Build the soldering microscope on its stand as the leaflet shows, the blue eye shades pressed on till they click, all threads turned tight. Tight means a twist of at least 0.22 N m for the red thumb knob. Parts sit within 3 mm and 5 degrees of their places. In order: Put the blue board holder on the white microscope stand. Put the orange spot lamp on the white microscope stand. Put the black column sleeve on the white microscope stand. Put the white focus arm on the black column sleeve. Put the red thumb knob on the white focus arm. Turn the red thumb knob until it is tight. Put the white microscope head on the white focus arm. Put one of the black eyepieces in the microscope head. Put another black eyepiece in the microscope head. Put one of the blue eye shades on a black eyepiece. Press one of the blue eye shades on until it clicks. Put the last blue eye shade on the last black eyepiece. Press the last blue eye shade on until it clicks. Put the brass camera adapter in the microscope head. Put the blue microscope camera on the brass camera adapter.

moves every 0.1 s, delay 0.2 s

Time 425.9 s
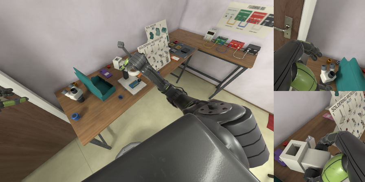C553 R482595380441575531548500588082t514500625i523597625m506597625r490543556l478542551e555606318 L387570296529557576593500464067t515495625i524412626m506412625r490460565l479461559e377551177 E471553

R506491537501515500500e480485512
R505510527501511500500e489496503
R504522515500507500500e496504497
R502522505e501508494
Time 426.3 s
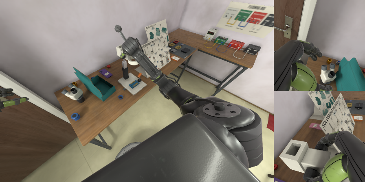C553 R484588397450575544566500575082t515500625i523597625m506597625r490543556l478542551e544597326 L387570296530557576593500464067t515495625i524412626m506412625r490460565l479461559e378551177 E471553

R501515500e503507495
R502505498501500501500
hold
hold
